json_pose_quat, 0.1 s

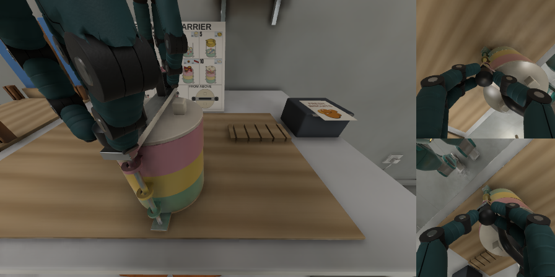R 279 69 184, 0 0 -100, 62 78 0, 16, tips 0 -17 145, 12 15 146, -12 18 146. L 426 61 184, 0 0 -100, -85 -53 0, 17, tips 0 17 145, 12 -15 146, -12 -18 147. Base. Head 0 37. Camera 195 0 234, 80 0 -60, 0 -100 0
{"right": {"position": [0.279, 0.069, 0.184], "rotation": [0.002, -0.329, -0.944, -0.002], "gripper": 0.016, "thumb": [0.000, -0.017, 0.145], "index": [0.012, 0.015, 0.146], "middle": [-0.012, 0.018, 0.146]}, "left": {"position": [0.426, 0.061, 0.184], "rotation": [0.001, 0.875, -0.484, 0.002], "gripper": 0.017, "thumb": [0.000, 0.017, 0.145], "index": [0.012, -0.015, 0.146], "middle": [-0.012, -0.018, 0.147]}, "base": [0.000, 0.000, 0.000], "head": [-0.001, 0.649]}

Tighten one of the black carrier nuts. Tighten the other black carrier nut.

{"right": {"rotation": [0.001, -0.360, -0.933, -0.002], "gripper": 0.018, "thumb": [0.000, -0.019, 0.145], "index": [0.012, 0.017, 0.146], "middle": [-0.012, 0.020, 0.146]}, "left": {"position": [0.425, 0.061, 0.184], "rotation": [0.001, 0.860, -0.511, 0.002], "gripper": 0.018, "thumb": [0.000, 0.019, 0.145], "index": [0.012, -0.017, 0.146], "middle": [-0.012, -0.020, 0.147]}}
